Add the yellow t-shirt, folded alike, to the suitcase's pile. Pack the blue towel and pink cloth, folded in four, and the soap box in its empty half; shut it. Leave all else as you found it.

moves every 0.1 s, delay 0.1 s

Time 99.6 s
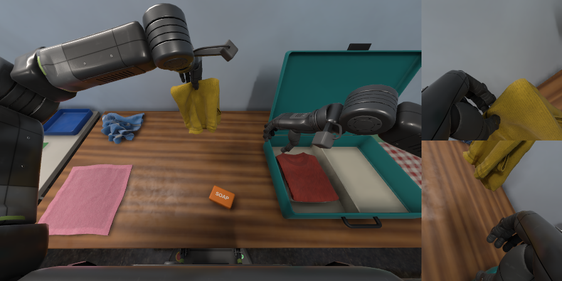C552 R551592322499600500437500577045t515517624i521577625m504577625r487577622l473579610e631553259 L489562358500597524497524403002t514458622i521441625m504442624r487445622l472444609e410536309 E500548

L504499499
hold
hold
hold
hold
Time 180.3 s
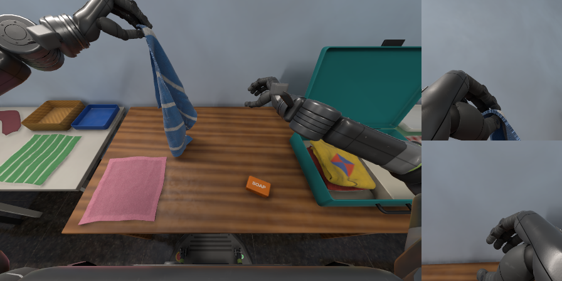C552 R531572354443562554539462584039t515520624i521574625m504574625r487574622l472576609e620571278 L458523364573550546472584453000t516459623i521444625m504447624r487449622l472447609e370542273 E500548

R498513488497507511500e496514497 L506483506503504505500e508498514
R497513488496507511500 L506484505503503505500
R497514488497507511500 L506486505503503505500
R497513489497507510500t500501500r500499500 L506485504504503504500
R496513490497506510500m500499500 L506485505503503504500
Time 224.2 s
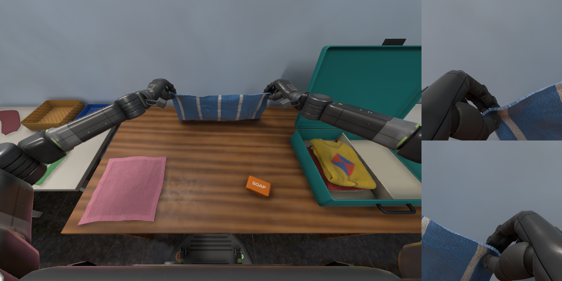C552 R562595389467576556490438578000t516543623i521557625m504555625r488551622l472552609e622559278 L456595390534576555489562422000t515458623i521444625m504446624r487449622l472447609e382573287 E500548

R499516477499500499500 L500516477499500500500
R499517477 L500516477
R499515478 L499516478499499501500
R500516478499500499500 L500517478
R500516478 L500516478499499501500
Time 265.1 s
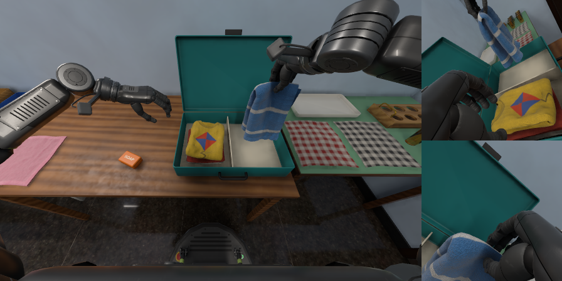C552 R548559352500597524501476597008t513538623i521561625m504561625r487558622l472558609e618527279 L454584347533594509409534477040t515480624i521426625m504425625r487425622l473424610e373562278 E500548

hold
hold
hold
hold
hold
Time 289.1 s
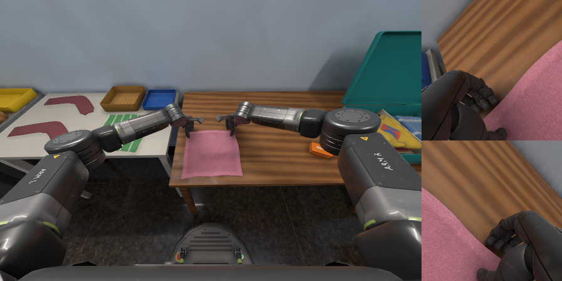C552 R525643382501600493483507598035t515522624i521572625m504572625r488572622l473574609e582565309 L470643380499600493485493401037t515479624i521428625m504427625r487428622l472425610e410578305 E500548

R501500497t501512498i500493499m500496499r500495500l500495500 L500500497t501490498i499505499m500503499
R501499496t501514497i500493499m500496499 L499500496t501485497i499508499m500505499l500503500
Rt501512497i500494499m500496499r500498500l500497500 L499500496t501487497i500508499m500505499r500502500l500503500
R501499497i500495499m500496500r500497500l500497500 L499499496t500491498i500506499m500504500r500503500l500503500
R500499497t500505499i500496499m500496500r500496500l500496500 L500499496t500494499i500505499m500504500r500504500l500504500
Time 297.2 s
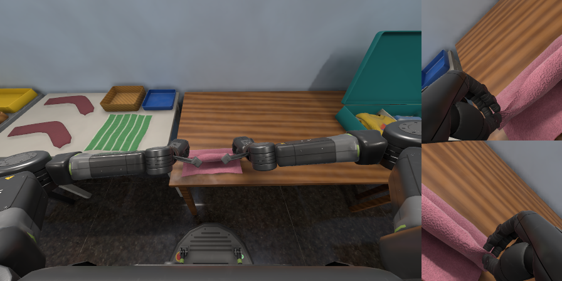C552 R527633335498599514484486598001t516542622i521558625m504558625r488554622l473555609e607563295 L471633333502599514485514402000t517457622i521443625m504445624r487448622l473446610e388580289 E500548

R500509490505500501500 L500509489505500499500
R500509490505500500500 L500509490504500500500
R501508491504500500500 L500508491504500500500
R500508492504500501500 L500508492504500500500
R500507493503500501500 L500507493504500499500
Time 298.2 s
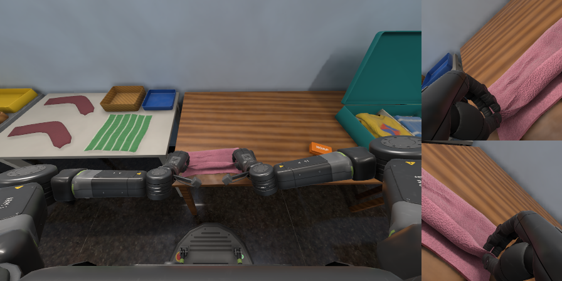C552 R527639330496597524485476596001t516542622i521558625m504558625r488554622l473555609e607571293 L471639327504597524485524404000t517457622i521443625m504445624r487448622l473446610e387587285 E500548

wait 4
R500499500
L500500500
hold
R500499500
L500499500
hold
hold
R500499499499500500500t500506498i499493498 L500500499499500500500t499495498i500506498m500501500r500498500l500499500
R500500499497500500500i499494498 L500500499497500500500t498504501i500501500m500497501r500494500l500495500
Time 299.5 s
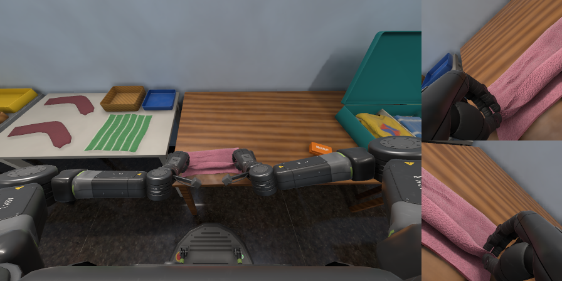C552 R527640330496597524485476596001t516542622i521558625m504558625r488554622l473555609e607571293 L471640327504597524485524404000t517457622i521443625m504445624r487448622l473446610e387587285 E500548

R500500498496500499500t500502500i500496499m500498499r500501500l500502500 L500500498496500500500t498509502i500497500m500495501r500492500l499492500
R500500498496500499500t499496501i500500499m500501499r500505500l499506500 L500500498496500501500t498509502m500495501r500493500l500493500
R500499497496500499500t499490502i500504500m500504500r500508500l500506500 L500500497496500501500t499511501i500494500m500495500r500494500l500493500
R500499497496500500500i500503500m500503500l500506500 L500499497496500501500t500505500m500497500r500497500l500497500
R500499496495500499500t499491501i500505500m500505500r500507500l500507500 L501499496495500501500t500504500i500495500m500496500r500496500l500496500
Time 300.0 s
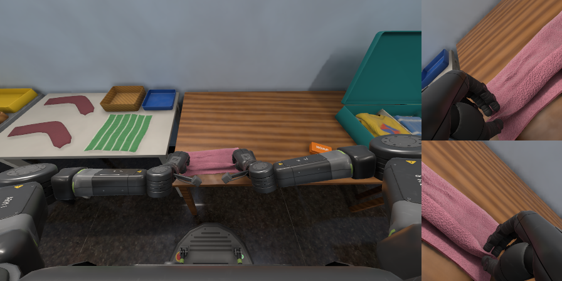C552 R527640329497599517484483597013t515534624i521561625m504561625r488561622l473562609e607569294 L471640326502599517485517403017t515470624i521437625m504438625r487438622l472436610e387586286 E500548

R500500495495500499500t500496500i500502500m500502500r500503500l500504500 L501499495495500501500i500497500r500497500l500497500
R500500494495500499500t500496500i500504500m500504500r500504500l500505500 L500500494494500501500t500502500m500497500r500496500l500496500
R500500493494500499500 L500500493494500500500t500503500i500498500m500497500r500497500l500497500
R500499493494500499500t500497500i500503500m500503500r500503500l500503500 L500499493495500500500i500499500e500495503
R499499492495500499500i500502500m500502500r500502500l500502500 L500499492495500501500i500499500r500498500l500498500
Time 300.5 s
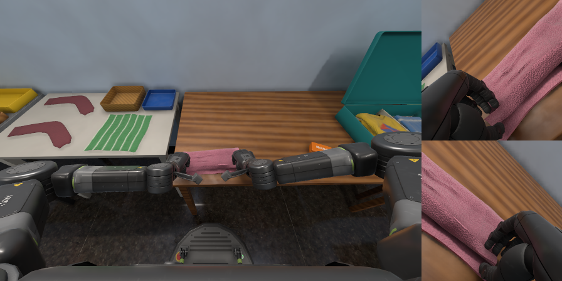C552 R527640326499600508484492598023t515528624i521566625m504566625r488566622l472568609e607568294 L471641324502600508485508401024t515473624i521433625m504434625r487433622l472431610e388585287 E500548

R500499492495500499500t500498500r500502500 L500499492495500501500
R500499492495500499500i500501500m500501500l500501500 L501499491494501501500t500501500i500499500m500499500
R500498492494500499500 L501499491494500501500
R500498491495500499500i500501500l500501500e498494503 L500498491495500501500
R500498491495500499500 L500498491496500501500
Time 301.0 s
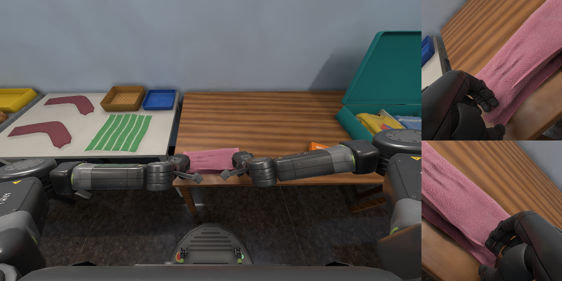C552 R527640322500600499484501599027t515526624i521568625m504568625r488568622l472570609e606566295 L471641319500600499485499401027t515474624i521432625m504432625r487432622l472430610e388584288 E500548

R500498491496500500500t500499500m500501500r500501500 L500498492497500500500t500501500r500499500l500499500
R500497492 L500497493497500500500
R500495493499500500500i500501500l500501500 L500495494i500499500m500499500
R500491495 L500491495
R500487496t500499500m500501500r500501500l500501500 L500487496t500501500i500499500m500499500r500499500l500499500
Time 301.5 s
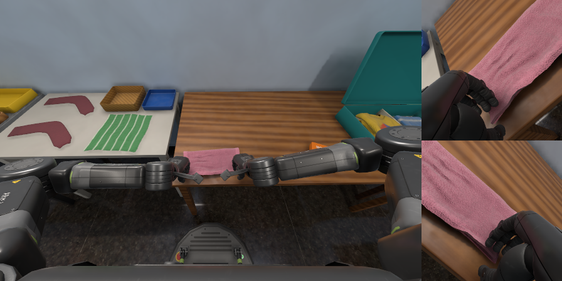C552 R527638318501600495484505599028t515525624i521569625m504569625r488569622l472571609e606565295 L471639316499600495485495401029t515475624i521431625m504431625r487431622l472429610e388583288 E500548

R500485497 L500484497
R500484498t501498500i500501500m500501500r500501500l500501500 L500483498t500502500i500499500m500499500l500499500
R500482501501500500500m500501500r500501500 L500482501501500500500
R500481503t500498500i500502500m500502500r500502500l500502500e501487501 L500481504t501502500i500498500m500498500r500498500l500498500
R500479507502500500500e502485500 L500480506502500500500e500488506
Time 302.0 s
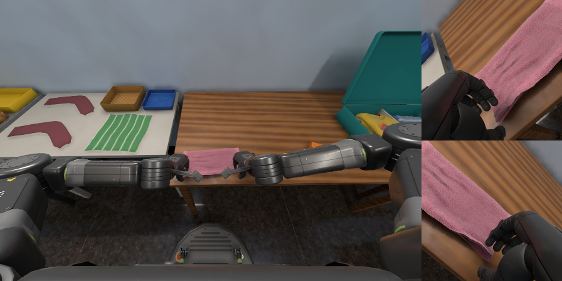C552 R527632318501600495484505599032t515523624i521570625m504570625r487571622l472572609e607561295 L471632316499600495485495401032t514477624i521430625m504430625r487430622l472428610e388580290 E500548

R500478509502500500500t500498500i500502500m500502500r500502500l500502500e503486500 L500478509503500500500t500502500i500498500m500498500r500498500l500498500
R500476512503500501500e503485499 L500476511503500500500
R500476512503500501500e502485499 L500476512503500499500
R500483508e502490499 L500483508
R500492503
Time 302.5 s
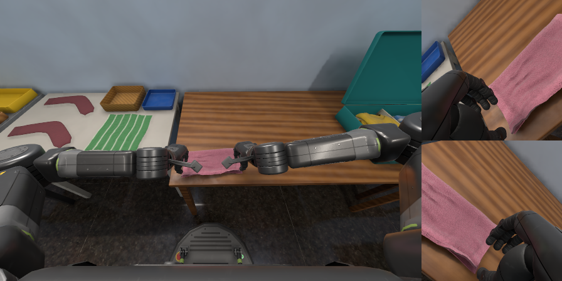C552 R527621324500600500484500599036t515522624i521572625m504572625r487573622l472574609e608554295 L471621321500600500485500401036t515479624i521428625m504428625r487427622l472426610e387574292 E500548

L500498500
R500499500501500500500
hold
hold
R500499499
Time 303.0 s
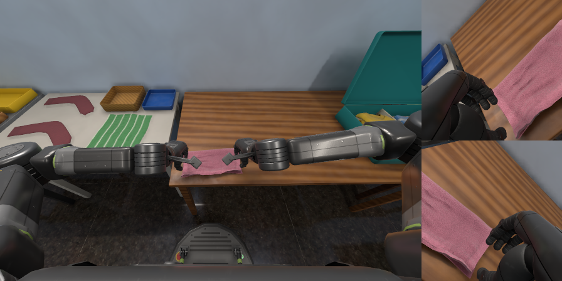C552 R527620324500600500484500599036t515521624i521572625m504572625r487573622l472574609e608554295 L471620321500600500485500401036t515479624i521428625m504428625r487427622l472426610e387574292 E500548

R500499499500499500500l500501500 L498499500501501500500
R499499500500497500500 L496497501501502500500
R499499501500496500500t500499500i500501500m500501500r500501500 L493496501501504500500
R498499502500495500500 L491494502502505500500
R498499503500494500500t500499500i500501500m500501500l500501500 L490494502502505500500
R498499503500493500500 L489493503502506499500
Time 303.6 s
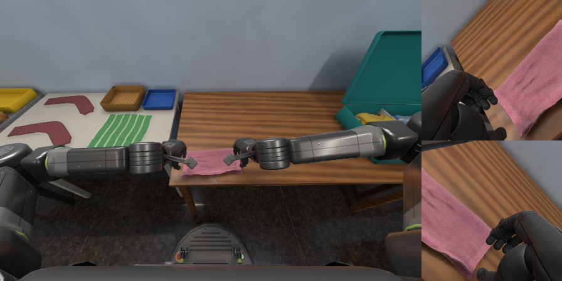C552 R526620324500600500478500598037t515521624i521573625m504573625r487574622l472575609e609553294 L468619322500600502480502402036t515479624i521428625m504428625r487427622l472426610e383572288 E500548

R498499503500492500500t500498500i500501500m500501500r500501500l500502500 L488493504502506499500
R497499502500492500500 L487493504502507499500
R497499503500491500500i500502500m500502500r500502500 L487492504502507499500
R496500503500490500500m500501500 L486492504503508499500
R496500504500490500500t500498500m500502500l501501500 L485491505503508499500
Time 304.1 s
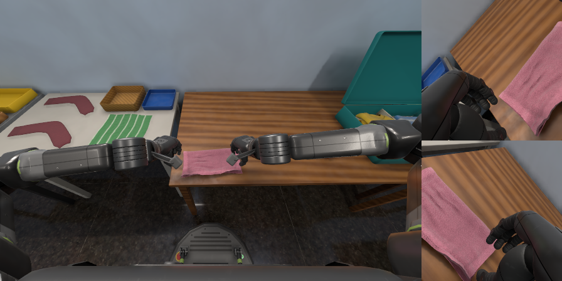C552 R525620326500600500465500594041t515519624i521575625m504575625r487575622l472577609e611552293 L462616325502600505469505405036t515479624i521428625m504428625r487427622l472426610e375567280 E500548

R495500503500489500500i500501500m500501500r500501500 L485492505503508499500
R495499504500489500500i500501500m500502500r500502500l500502500 L484491505503508499500
R494500504501488500500i500501500m500501500 L484492505503509499500
R494500504501488500500t500498500i500502500m500501500l500502500e500493501 L484492506502509499500
R493500504500487500500m500501500r500501500 L485492506502509499500
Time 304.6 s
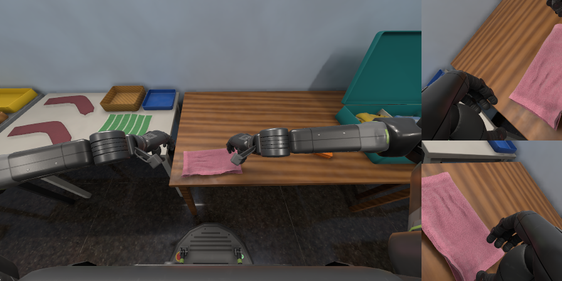C552 R523621328501600500448500586044t515517624i521576625m504577625r487578622l472579609e611551293 L455612328505599509456510411036t515479624i521428625m504428625r487427622l472426610e368562269 E500548

R493500504500487500500i500502500m500502500r500501500 L485492506502508499500
R492500504500487501500m500501500r500501500l500501500 L485493506502508499500
R492501503500486501500t500498500i500501500m500501500r500502500l500502500 L486494506502508499500
R492501504500486500500i500501500m500501500 L486494505502508499500
R492501504500486500500i500502500m500502500r500502500 L486495505501508499500
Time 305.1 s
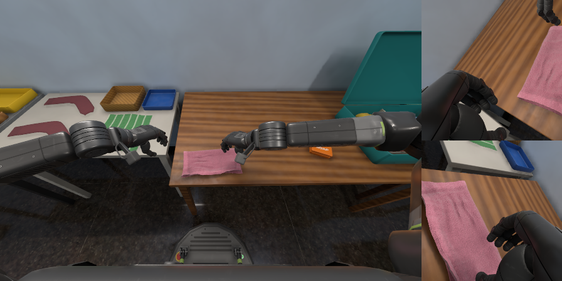C552 R518622331500600500429500570049t514515624i521579625m504579625r487580622l473582610e609548295 L447609331508599512443514419036t515479624i521428625m504428625r487427622l472426610e365559261 E500548

R491500503500486500500 L487495506501508499500
R491501503500486500500t501498500r500501500l500501500 L487495506501507499500
R491502503500486500500m500501500r500501500e489490508 L487495506502507499500
R491502503500486500500i500501500m500501500r500501500l500502500 L488495505501507499500
R491503502500486500500r500501500 L489495505501507499500
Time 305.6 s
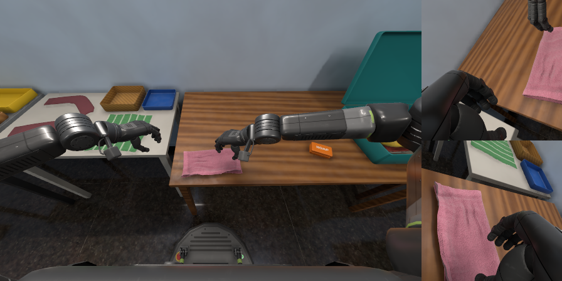C552 R514623333501600500415500553053t515513624i521580625m504581625r487581622l472583610e604544299 L441607334511599513434517426036t515479624i521428625m504428625r487427622l472426610e363557257 E500548

R490505502500486501500t500499500i500502500m500501500r500501500 L489495505501506500500
R489506503500486501500r500501500 L489495506502506500500
R489507502500487500500t500498500m500501500r500502500l500501500 L491496505501506499500
R489508501500487500500t500499500m500501500r500501500 L491496504501505499500
R489508501500487500500t500499500i500501500m500501500r500501500 L492496504501505499500
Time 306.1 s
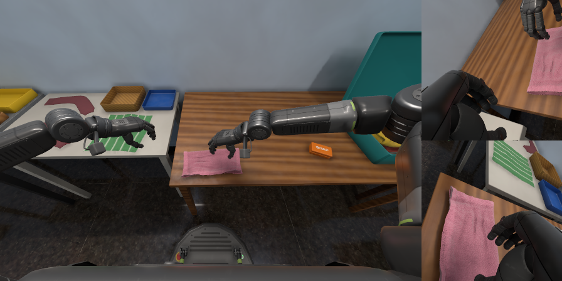C552 R509626334500600500405500533056t515511624i521582625m504582625r487583622l472585609e598545303 L436606337514598513427519434036t515479624i521428625m504428625r487427622l472426610e363556256 E500548

R490508501500488500500 L493497504501504500500
R490508501501489500500t500499500m500501500r500501500l500501500 L494497504500504500500
R490508501501489500500 L494498503500504500500
R491508501500490500500i500501500m500501500 L495497503500504499500
R491507501500491500500 L496498502501503499500
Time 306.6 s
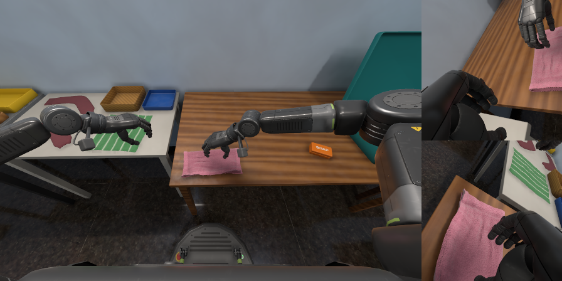C552 R503631335501600500401501512058t515510624i521583625m504583625r487584622l472586609e593552306 L432605339516598512423520440036t515479624i521428625m504428625r487427622l472426610e363556256 E500548

R492507500500491500500e490510505 L497498502501503500500
R492506500500492501500e490509505 L496498502500502500500
R493505500500493501500t500499500m500501500r500501500 L497498502500502500500
R494504500500494500500 L498498501500502500500
R496503499500495500500 L499499500
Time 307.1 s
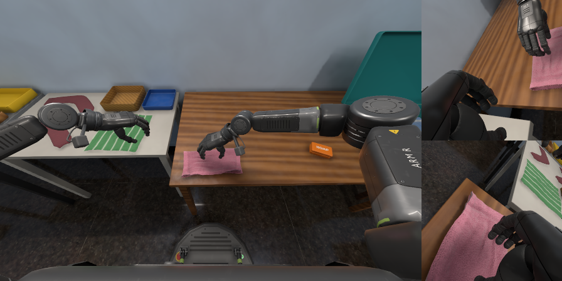C552 R499634335500600500400500499059t515510624i521584625m504584625r487585622l472586609e589557308 L430604341517598512420521443036t515479624i521428625m504428625r487427622l472426610e363556256 E500548

hold
hold
L501498499
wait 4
R502499499 L502498499
hold
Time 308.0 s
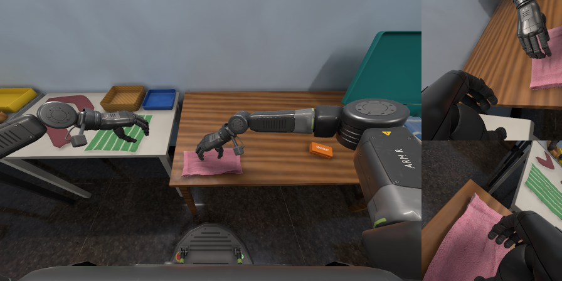C552 R498634335500600500400500497059t515510624i521584625m504584625r487585622l472586609e588558308 L430604341517598512420521443036t515479624i521428625m504428625r487427622l472426610e363557256 E500548

hold
hold
R501501499
R500503500
R500505500
R500506499
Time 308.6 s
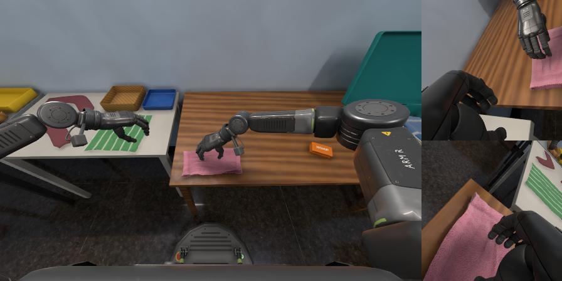C552 R499635335500600500400500497059t515510624i521584625m504584625r487585622l472586609e588559308 L430604341517598512420521443036t515479624i521428625m504428625r487427622l472426610e363557256 E500548

R501508499
R501509499
R500509499
R500509499
R500508499
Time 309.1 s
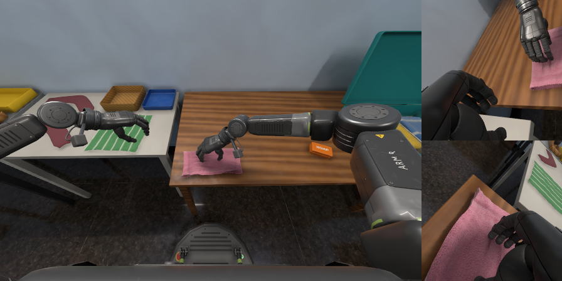C552 R498639335500600500400500497059t515510624i521584625m504584625r487585622l472586609e587562308 L430604341517598512420521443036t515479624i521428625m504428625r487427622l472426610e363557256 E500548

R500508500
R500506499
R501505499
hold
hold
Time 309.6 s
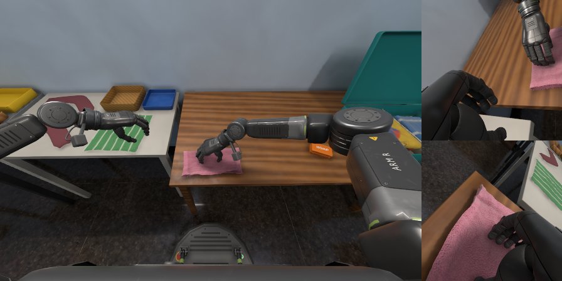C552 R498642336500600500400500497060t515509624i521583625m504584625r487585622l472586609e586564308 L430604341517598512420521443036t515479624i521428625m504428625r487427622l472426610e363557256 E500548

Ri499501500
Rt500504500i500498500m500499500r500495500l500495500
Rt500510500i500495500m500498500r500493500l500494500
Rt501516499i500492500m500496500
Ri500492500r500496500l500497500
Rt501513498i500491499m500494500r500496500l500496500
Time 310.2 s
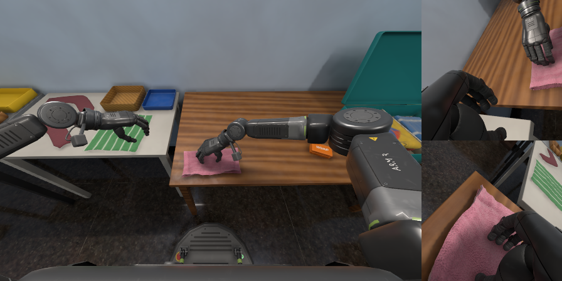C552 R498642336500600500400500497043t516521624i521578625m504581625r487578622l472580610e587564308 L430604341517598512420521443036t515479624i521428625m504428625r487427622l472426610e363557257 E500548

Rt500506499r500495500l500495500
Rt500502500i500496500
Rt500495501i500501500m500499500r501500500l500501500
Rt499491502i500504501m500501501r500504500l500504500
Rt499490502i500505501r500505500l500505500
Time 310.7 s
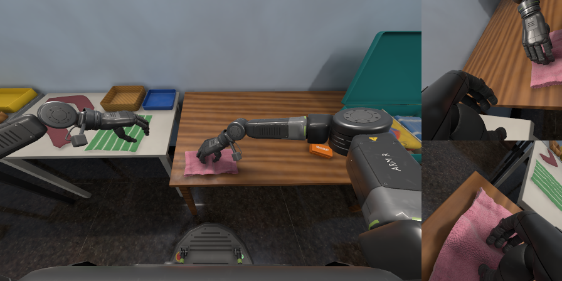C552 R498642336500600500400500497035t516525623i521573625m504577624r488574622l472577610e587564308 L430604341517598512420521443036t515479624i521428625m504428625r487427622l472426610e363557257 E500548

Rt499491501i500505501
Rt500492500i500504500m500501500
hold
Rt500495500i500503500m500502501
Rt500503500i500499500m500500501r500495500l501496500
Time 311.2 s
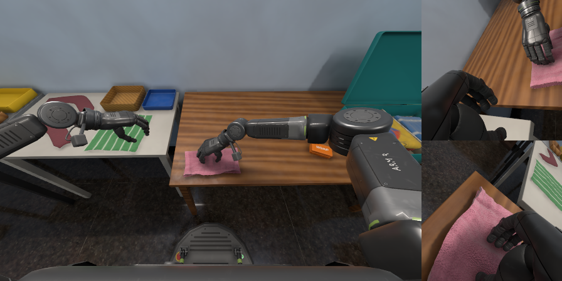C552 R498642336500600500400500497048t515515624i521577625m504577625r487578622l472581610e586564308 L430604341517598512420521443036t515479624i521428625m504428625r487427622l472426610e363557257 E500548

Rt501511499i500495500m500498500r500494500l501494500
Rt501518497i500492499m500497499
Rt501518497i500491499m500495499r500497500l500497500
Rt501514498i500492499m500495500r500497500l500497500
Rt501506499m500496500r500496500l500496500
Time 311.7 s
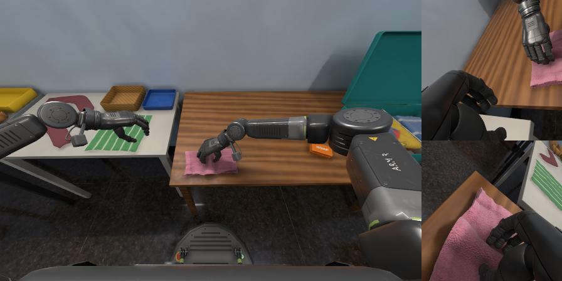C552 R498643335500600500400500497023t516533622i521569624m504573624r487572622l473574610e587564308 L430604341517598512420521443036t515479624i521428625m504428625r487427622l472426610e363557256 E500548

Rt500504499i500495499m500496500r500495500l500495500
Rt500500501i500497500m500496500r500495500l500495500
Rt500500501i500497500
Rr500497500l500497500
Rt500505499i500495499m500496500r500497500l500497500
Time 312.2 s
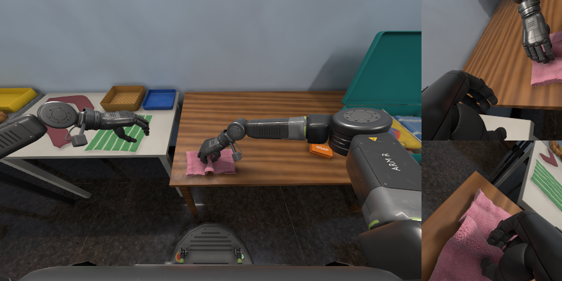C552 R498643335500600500400500497016t516535622i521565624m504568624r487565622l473567610e587564308 L430604341517598512420521443036t515479624i521428625m504428625r487427622l472426610e363557257 E500548

Rt500504499m500497500
Rt500507498i500494499m500496500r500498500l500498500
Rt501508498i500494499m500496500r500498500l500498500
Ri500494499r500498500
Rt501508498i499493499m500497500r500498500l500498500
Rm500496499r500498500l500498500
Rt501509497i500492498r500497500l500498500
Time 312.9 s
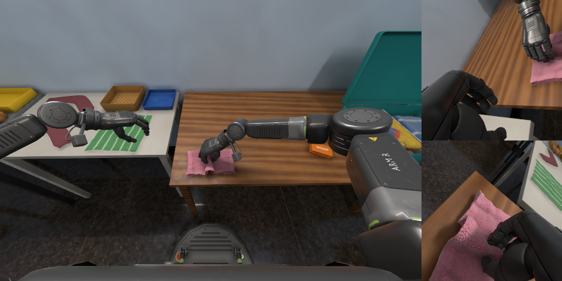C552 R498642335500600500400500497009t516538622i521562625m504563624r487560622l472562610e587564308 L430604341517598512420521443036t515479624i521428625m504428625r487427622l472426610e363557257 E500548

Ri500492498m500496499l500498500
Rt501510497
hold
Rm500496499r500499500l500499500
Rt501511496i500492497r500498500
Rl500499500
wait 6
R502499499
R502495499
R502492499
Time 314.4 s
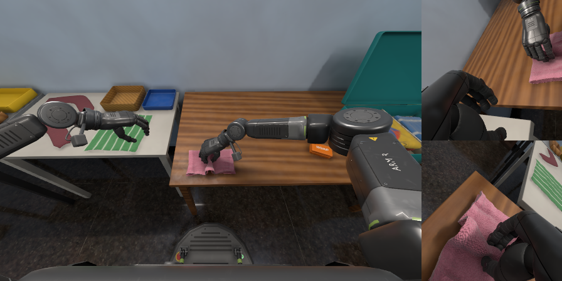C552 R498642335500600500400500497008t516539623i521561625m504562624r487558622l472559610e587563308 L430604341517598512420521443036t515479624i521428625m504428625r487427622l472426610e363557256 E500548

R501489500m501496499
R501487500e500489501
R500485499
R500483499
R501483499
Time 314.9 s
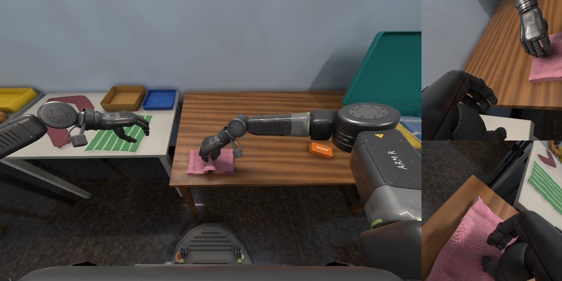C552 R498637335500600500400500497008t516539623i522561625m504561625r487557622l472559610e587559309 L430604341517598512420521443036t515479624i521428625m504428625r487427622l472426610e363557256 E500548

R501482500
R501481499
R501480499
R501479500
R501480500
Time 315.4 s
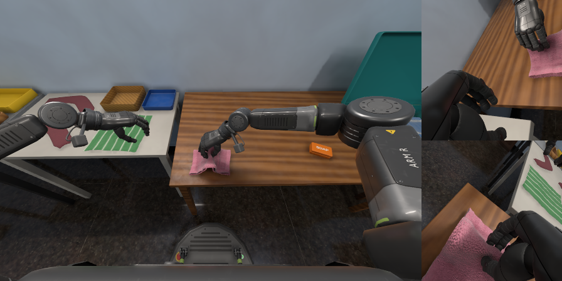C552 R498629336500600500400500497008t516539623i522561625m504561625r487557622l472559610e589555308 L430604341517598512420521443036t515479624i521428625m504428625r487427622l472426610e363557256 E500548

R501480499
R501479500e501486500
R501480500500501500500
R501481500
R501481500500501500500
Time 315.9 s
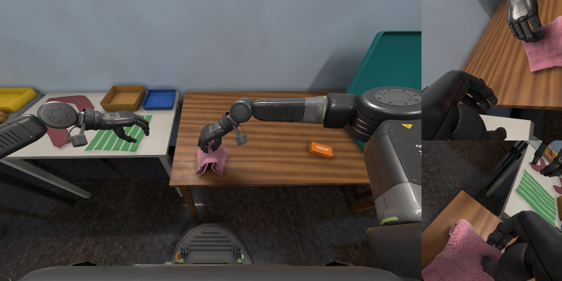C552 R498618336500600500400500498008t516539623i522561625m504561625r487557622l472559610e590548308 L430604341517598512420521443036t515479624i521428625m504428625r487427622l472426610e363556256 E500548

R502481501500501500500i499491498
R502482501500502500500
R502483501l500499500
R502484500500502500500m500496499r500499500
R502486500t501512496
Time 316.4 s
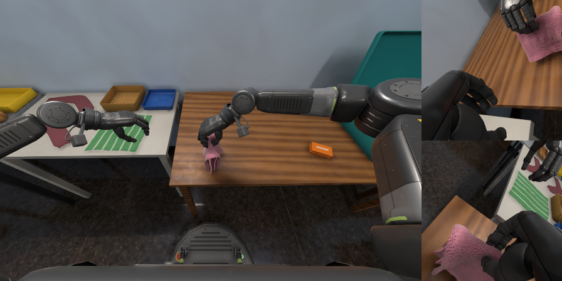C552 R499611337500600500400500500008t516538623i521561625m504561625r487557622l472559610e591545307 L430604341517598512420521443036t515479624i521428625m504428625r487427622l472426610e363556256 E500548

R502486500500502500500
R502488501i499491497r500499499l500499500
R502489501
R502491500500501500500r500499500e500492499
R502492500
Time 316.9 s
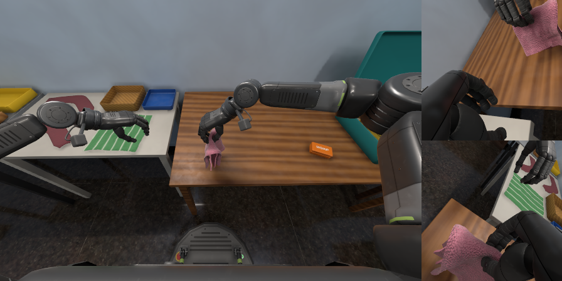C552 R499605337500600500400500502008t516538623i521561625m504561625r487557622l472557610e592542306 L430604341517598512420521443036t515479624i521428625m504428625r487427622l472426610e363556256 E500548

hold
hold
hold
hold
hold
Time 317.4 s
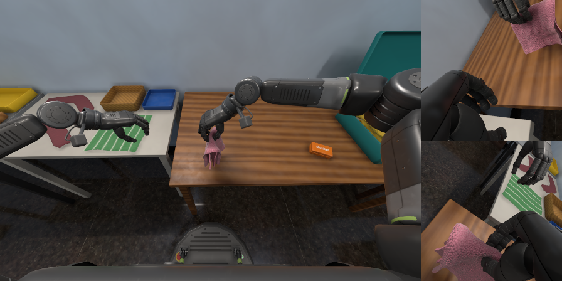C552 R499604337500600500400500503008t516538623i521561625m504561625r487556622l472557610e592541306 L430604341517598512420521443036t515479624i521428625m504428625r487427622l472426610e363557256 E500548

hold
hold
hold
hold
hold
